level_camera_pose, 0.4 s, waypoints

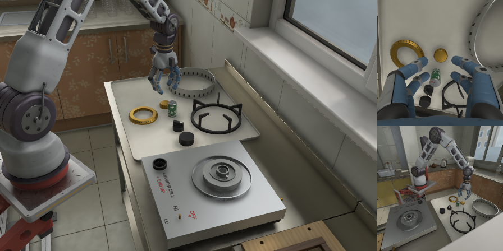R -73 679 1175, 0 100 -1, 76 1 65, 46, tips 18 -31 146, 18 31 147, -18 31 147, -18 -31 147. Base. Camera 775, 2 59 81, 100 -3 0
R482670544500600499576501565046t500500500i500500500m500500500r500500500 B500500500

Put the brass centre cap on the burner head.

R482689544499600500577501564047
